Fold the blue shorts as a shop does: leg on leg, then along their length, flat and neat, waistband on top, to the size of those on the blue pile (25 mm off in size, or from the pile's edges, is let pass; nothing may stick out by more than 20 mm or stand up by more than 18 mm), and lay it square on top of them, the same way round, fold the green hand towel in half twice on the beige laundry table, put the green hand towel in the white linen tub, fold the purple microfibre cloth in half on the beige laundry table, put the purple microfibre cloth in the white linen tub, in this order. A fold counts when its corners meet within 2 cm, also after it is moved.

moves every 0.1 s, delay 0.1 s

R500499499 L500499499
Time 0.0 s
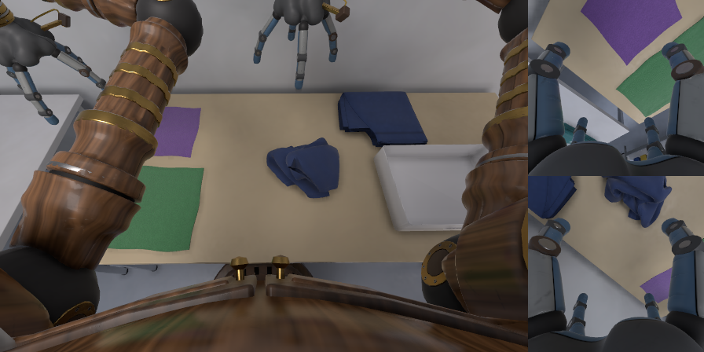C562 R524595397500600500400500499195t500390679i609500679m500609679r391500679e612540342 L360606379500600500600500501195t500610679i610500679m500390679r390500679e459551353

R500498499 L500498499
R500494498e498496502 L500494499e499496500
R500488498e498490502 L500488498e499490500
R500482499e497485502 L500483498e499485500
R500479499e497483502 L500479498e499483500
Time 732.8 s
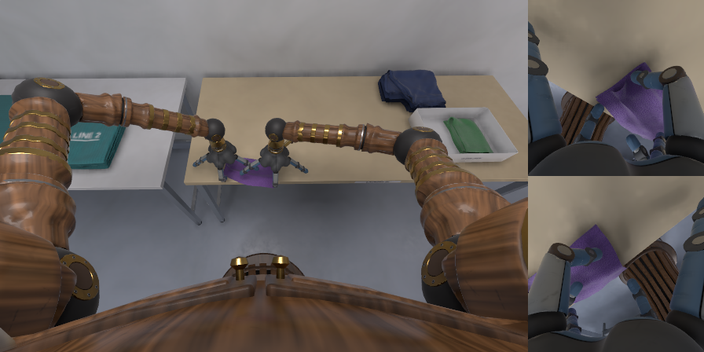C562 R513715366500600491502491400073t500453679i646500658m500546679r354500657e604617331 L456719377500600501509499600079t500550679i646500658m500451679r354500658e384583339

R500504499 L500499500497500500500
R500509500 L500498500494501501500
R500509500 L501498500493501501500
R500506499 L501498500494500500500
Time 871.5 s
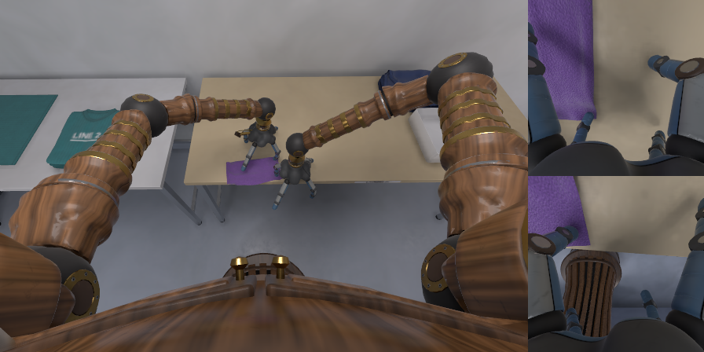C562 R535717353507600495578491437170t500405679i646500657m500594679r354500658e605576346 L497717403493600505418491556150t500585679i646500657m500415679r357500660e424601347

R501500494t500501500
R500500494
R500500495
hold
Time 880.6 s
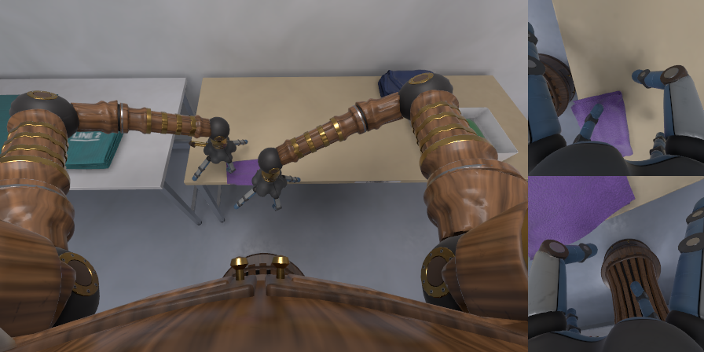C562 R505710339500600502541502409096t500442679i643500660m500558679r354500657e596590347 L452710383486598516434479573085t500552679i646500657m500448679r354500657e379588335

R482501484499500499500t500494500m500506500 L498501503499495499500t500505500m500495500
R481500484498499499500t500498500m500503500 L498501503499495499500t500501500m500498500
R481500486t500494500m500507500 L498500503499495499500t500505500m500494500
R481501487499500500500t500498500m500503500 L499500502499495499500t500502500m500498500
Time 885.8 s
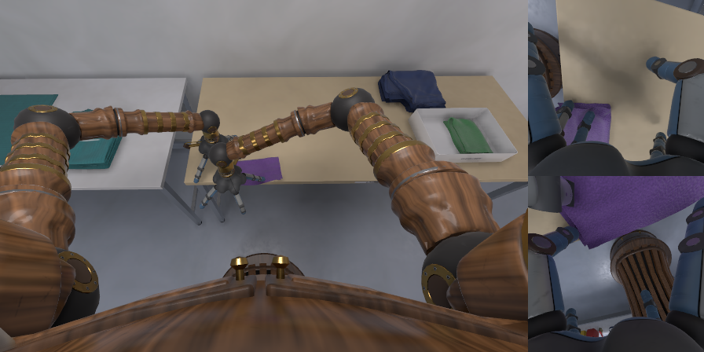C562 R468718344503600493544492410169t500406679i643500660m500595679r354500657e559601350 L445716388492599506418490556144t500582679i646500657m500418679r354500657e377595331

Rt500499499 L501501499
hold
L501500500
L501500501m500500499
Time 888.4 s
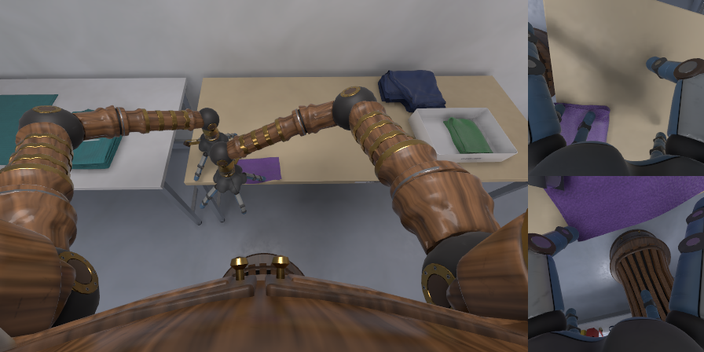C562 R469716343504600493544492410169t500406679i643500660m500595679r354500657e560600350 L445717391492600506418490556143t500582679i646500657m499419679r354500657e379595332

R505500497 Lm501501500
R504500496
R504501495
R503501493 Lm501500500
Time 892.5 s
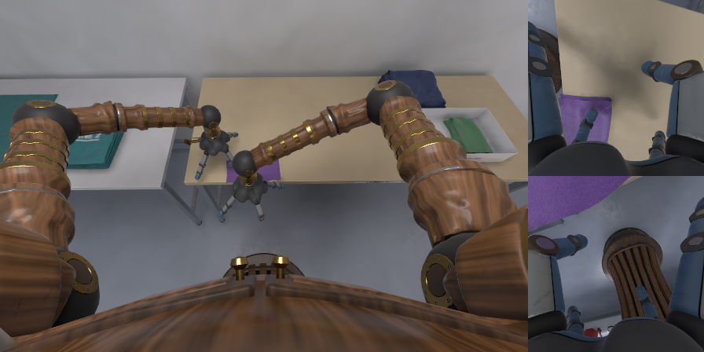C562 R490710332503600494540494409131t500424679i645500659m500575679r358500661e580596350 L447712390492599506418490557122t500572679i643500660m500430679r356500660e378592333

R520498509t500502500m500495500e516491499 L505500499499503500500t500495500m500505500
R520499510500501500500t500510500m500495500 L504500499500504499500t500495500m500504500
R519499512t500503500i501500499m500494500r500500501 L504500499500504499500t500495500m500505500
R517499512501501500500t500507500i498500502m500486499r505500504 L504500499500504499500t500495500m500504500
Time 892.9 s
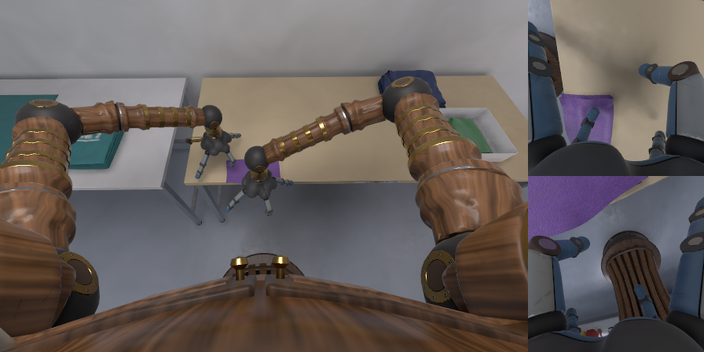C562 R498710336502600495539495408121t500428679i644500659m500569679r354500658e588593349 L449713390493600505422491561111t500566679i643500660m500435679r356500660e379592333

R516499513501501500500t500503500i502500498m500496500r499500500 L504499499500505500500t500497499i502500498m500505499r498500498
R515499513t500505500m500497501 L504499499500505500500t500498500i503500497m500502500
R513499513501501500500t500505500i503500497m500498501 L505500500499506499500t500495500m500505500
R511500515t500505500 L504500500499506499500
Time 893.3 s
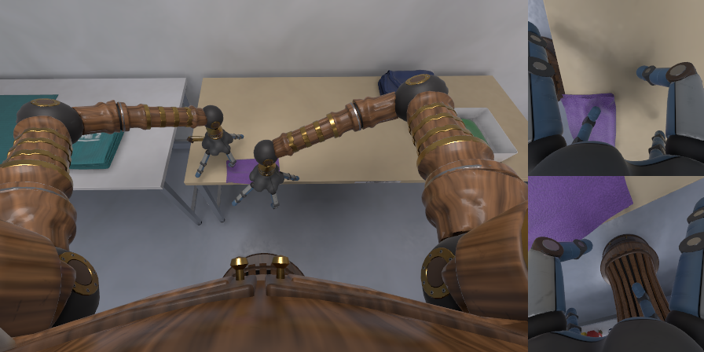C562 R505709342502600496538495408110t500433679i644500660m500563679r354500657e595590348 L451713390494600505426492567102t500561679i642500661m500440678r357500660e379592334

R509500517500501500500t500505500m500495500 L504500499500506499500t500495500m500504500
R509500519500501500500t500505500 L505500498500506499500t500495500m500504500
R509500520501501500500t500505500m500495500 L505500498499506499500t500496499i503500497m500505499r498500498
R508500521501501500500t500505500 L505500499499506500500t500498500i504500496m500501500r497500497
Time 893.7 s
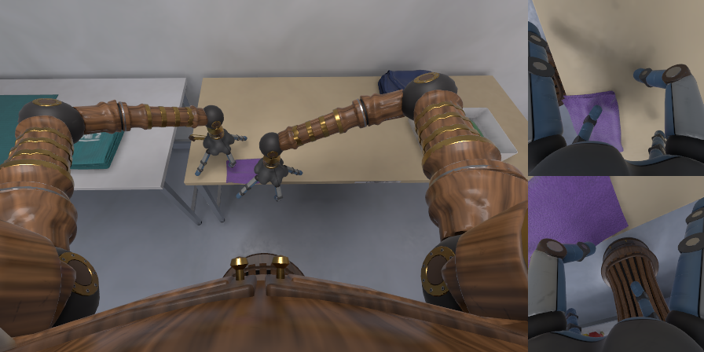C562 R509710350502600496537496407098t500440679i643500661m500558679r354500657e598589347 L453713390496600505433494574090t500554679i642500661m500445678r357500660e380592334

R507500522501501500500t500505500m500495500 L505500499500506500500t500496500i504500496m500504500
R506500523501501501500t500505500e500497501 L505500498500506499500m500503501
R505501523t500505500m500494500 L504499498499506499500t500496500m500504500e505498504
R504501522501501500500t500505500m500496500 L504499498499507499500t500496500m500504500
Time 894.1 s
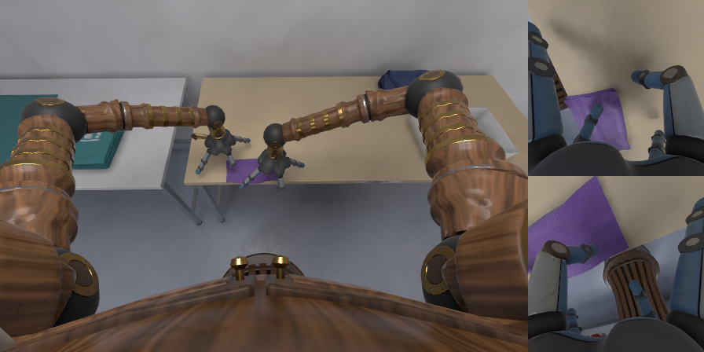C562 R512710361501600497535497406087t500446679i643500661m500553679r354500657e600587346 L454714389497600504440495580082t500550679i641500662m500449679r358500661e381592334

R504501521501501500500t500503499i503500497m500495499r501500501 L505500498499507499500t500496500m500505500
R503501520501501500500t500508498i500500499m500488497r505500505 L504500498499506500500t500496500
R503501519t500505500i503500497m500495500r501500500 L504499498500506500500t500496500m500504500
R502501519501501500500r499500499 L504500498500506500500t500496500m500504500
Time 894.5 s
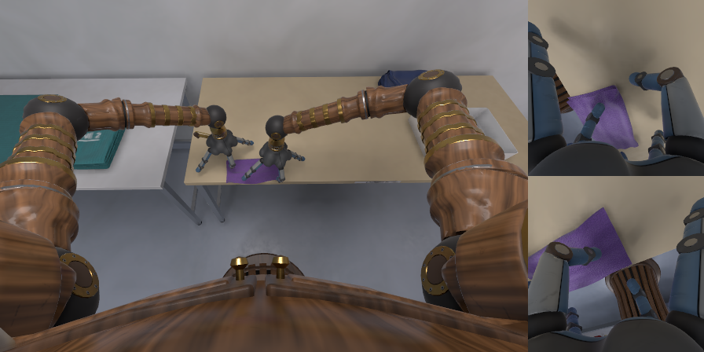C562 R514711371501600498534498406070t500453678i640500663m500543678r356500660e599587347 L456714389498600503449497586072t500545679i641500662m500454679r358500661e382591336

R501501518t500503501m500499501 L504500498499506499500t500496500m500504500
R501502517501501501500t500504500 L504499497499505499500t500496500m500504500
R501503517t500501499m500497499e493502502 L504499497499505500500t500496500m500504500
R501503516501501500500t500505498i502500498m500491497r504500503 L504500497499505500500t500496500m500504500
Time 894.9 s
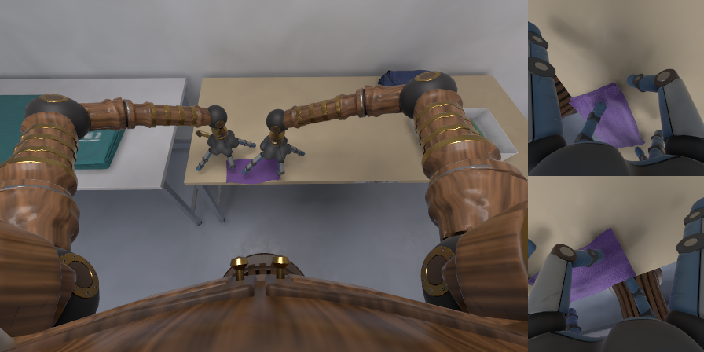C562 R514712379501600498533498406064t500458679i641500662m500542679r354500657e598588347 L458714388499600502457498590062t500540679i641500662m500458679r358500661e383591336

R501502515t500504500i505500496m500496500r500500499 L503500497500505499500t500496500m500504500
R500503514t500502501r499500499 L503500497500505499500t500496500m500504500
R500502514501501500500t500502502m500499502 L503499497499504500500t500496500m500504500
R500502513t500503501m500497501 L503499498499504500500m500504500
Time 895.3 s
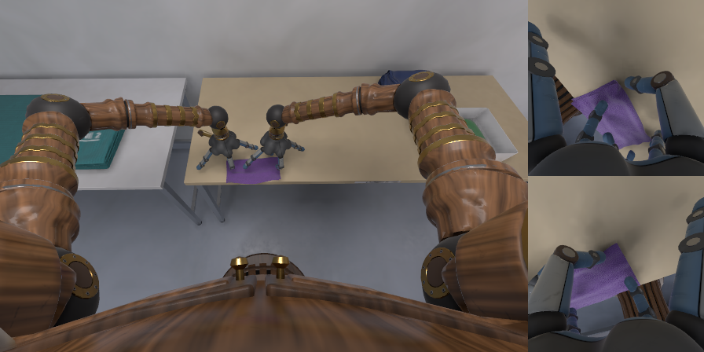C562 R514714386501600499532498405057t500461678i643500660m500537678r354500657e595589348 L459714387500600501464499593052t500534678i641500662m500463679r358500661e384591336

R500502511t500505500m500496500 L502499499500504500500t500498499i504500496m500504498r497500497
R500502509t500502499m500498499 L501499499500503500500t500493497i501500499m500511496r500500499
R500502507t500506498i499500500m500491497r503500503 L501499499500502500500t500499500i505500496m500501500r496500496
Rt500501500i502500498m500498500r500500501 Lt500497499i503500497m500505498r497500497
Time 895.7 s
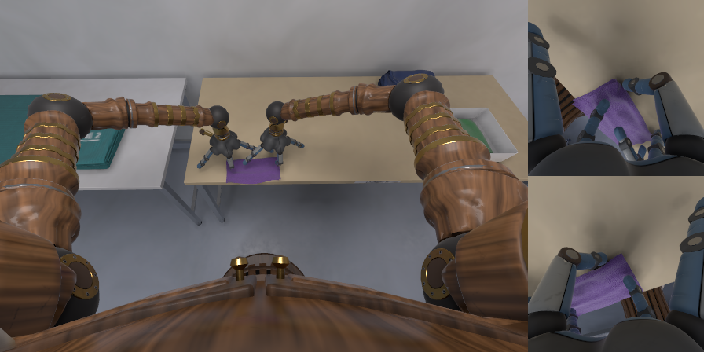C562 R514715391501600499531499405049t500465678i644500659m500534678r354500657e592590348 L460714387500600500469500595038t500529677i640500663m500471676r360500663e384591337

Rt500506498i500500499m500493497r503500503 Lt500504502i506500495m500496503r493500494
Rt500500501i505500496m500503502r499500499 Lr495500496
Rt500502499i504500497m500497499r500500499 Lr495500496
Rt500498501i505500496m500504502r498500498 Lr497500497
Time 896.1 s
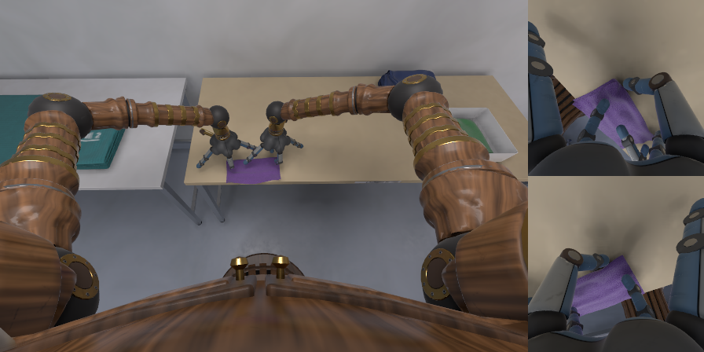C562 R514715392501600499531499405041t500469678i642500662m500530678r356500660e592591348 L460714387500600500469500595044t500532679i644500660m500468679r356500659e384591337

Ri503500497r496500496
Rt500498501r495500496
Ri502500498 Lr497500497
Lr496500496
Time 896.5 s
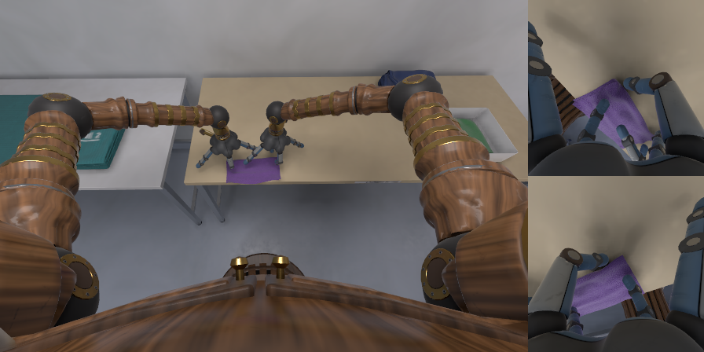C562 R514715392501600499531499405045t500468678i643500660m500532679r355500659e592591348 L460714387500600500469500595045t500533679i645500659m500468679r357500660e384591337

Ri504500496r499500499
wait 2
Ri504500496
Ri503500497
L501500499
R500501499501500500500 L501503499498500499500
R500503499 L500505500497500499500
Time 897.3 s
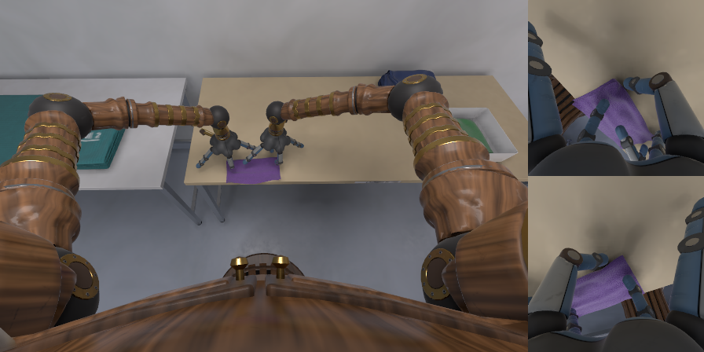C562 R514715392501600500531499405045t500467679i642500661m500532679r354500657e592591348 L460715387500600500469500595045t500533679i645500659m500468679r357500660e385591337

R500505498i503500497 L500506501
R500505498 L500506501
R501505498 L500505500
R501505498i503500497 L500504500
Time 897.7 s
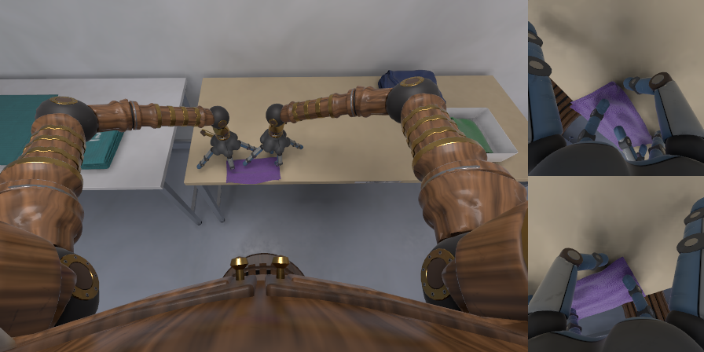C562 R514718391501600500531500405045t500467679i641500662m500532679r354500657e592592348 L460718388501600497469503595045t500533679i645500659m500468679r357500660e386594337

R501504498 L501504500e506502503
R500503499i503500497e495502501 L501503499
R500502499i503500497 L500502499
R500502499i503500497 L500502499
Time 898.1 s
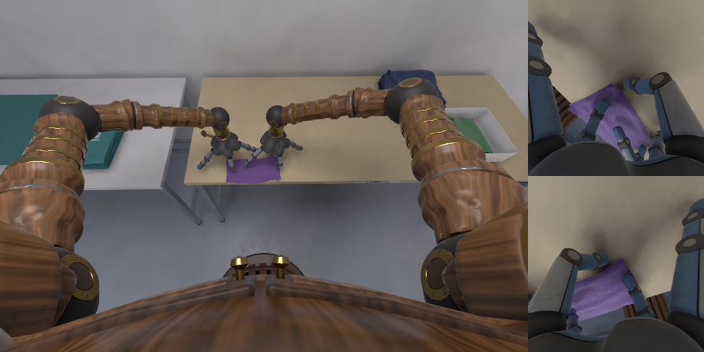C562 R514719391501600500531500405045t500467679i640500663m500532678r354500657e591593348 L460719388501600497469503595045t500532679i645500659m500468679r357500660e387594337

Ri507500494 Lm500499500
Rm499502501
Ri507500493m499502502
R500501500501501501500t500501500i503500497m499501501 Lt500499500m500502499r498500498
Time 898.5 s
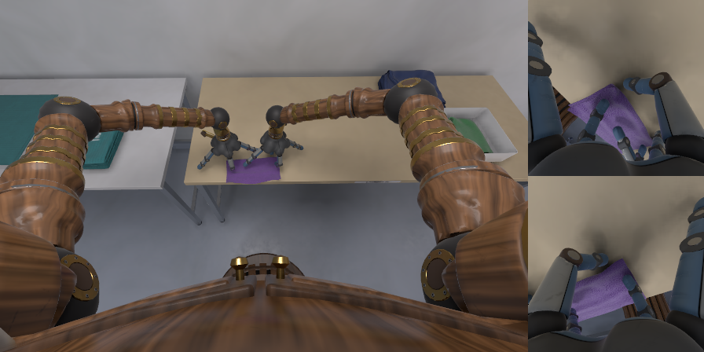C562 R514719392501600500531499405044t500467679i644500659m501531678r354500657e590593348 L460719388501600498469503595045t500532678i645500659m500467679r357500660e387594338

Rt500505498i499500500m499494498r503500502 Lt500495498i499500501m500509496r499500499
R501502499t500510496i497500502m499486494r507500506 Lt500490496i495500504m500516493r503500502
Rt500500501i504500497m500501502r499500499 Lt500488494i492500507m500518491r506500505
Rt500500501i506500495m500500501r499500499 Lt500492496i492500506m500513494r507500505
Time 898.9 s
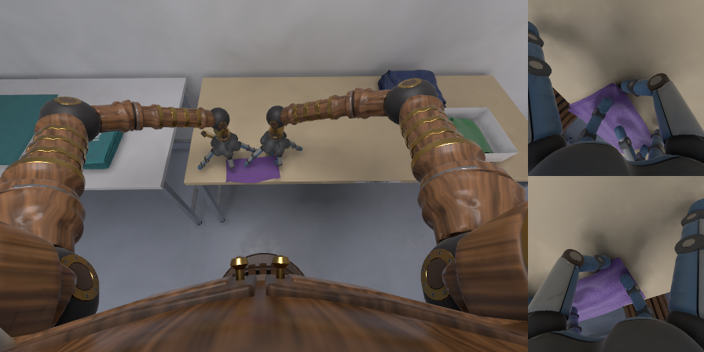C562 R514720392500600500531500405029t500474676i638500664m500523675r358500661e591593348 L460720388501600497469503595026t500524675i641500662m500479674r362500664e387594337

Rt500503499i502500498m500497499r506500505 Lt500509505i506500495m500487507r495500496
R500500498i495500504m500496499 Lt500511506
Rt500507497i492500506m500492497r508500506 Lt500508504m500489506r487500489
Rt500505498i492500506m500493497r508500506 Lt500500501i501500499m500503500r494500494
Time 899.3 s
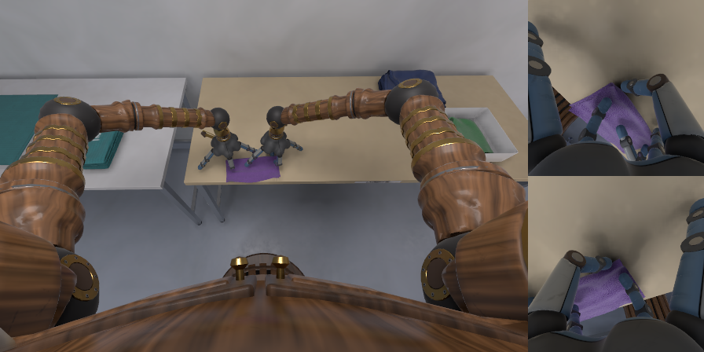C562 R514720391500600500531500405024t500477675i639500664m500521675r362500664e591593348 L460720388501600497469503595034t500527677i645500659m500473677r360500663e387594337

Rt500505498i492500506m500492496r508500505 L500501499t500499501i501500499m500500501r495500495
Rt500505498i492500505m500493496r508500505 Lm500501500r496500497
Rt500505499i493500504m500494498r508500505 Lt500496499i497500502m500506498r498500498
Rm500496499r508500505 Lt500491496i493500506m500512494r503500502
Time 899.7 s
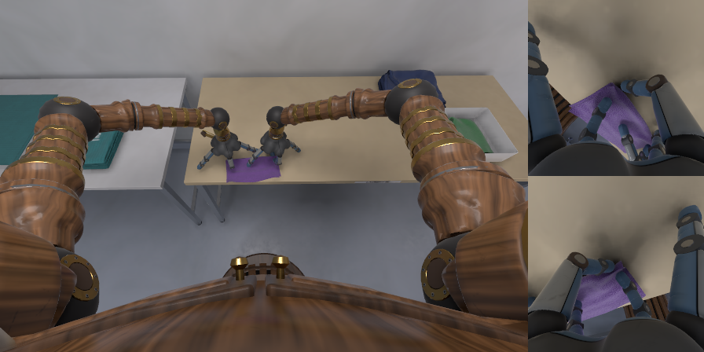C562 R514720391500600501531500405008t500484673i628500671m500512670r372500671e591593348 L460720388501600498469503595031t500526678i645500658m500475678r357500661e387594337

Rt500503499i494500503m500497499r508500504 Lt500488494i492500506m500516491r508500506
Rt500502500i494500503m500498500 Lt500491496i492500506m500513493r508500506
Rt500499502i494500503m500502503r504500502 Li492500506m500507497r508500506
Rt500497503i494500503m500505504r504500502 Lt500510506i509500493m500485509r490500492
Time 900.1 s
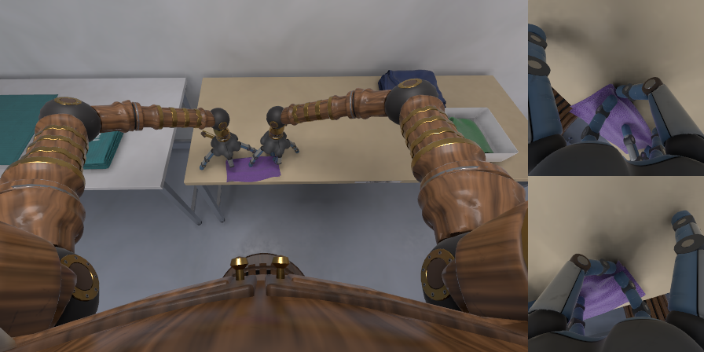C562 R514720391500600501531500405002t500487673i621500675m500509670r381500676e591593347 L460720388501600497469503595003t500514672i636500666m500491669r365500666e387595337

Rt500497503m500506504r503500501 Lt500508505i509500493m500489507r490500492
Rt500498503i500500499m500505504r499500499 Lt500509505i509500492m500487507r490500492
Rt500499501i504500498r495500497 Lt500502503i504500496
Rt500498501i511500494m500503502r489500494 Lt500502502m500497503r498500498
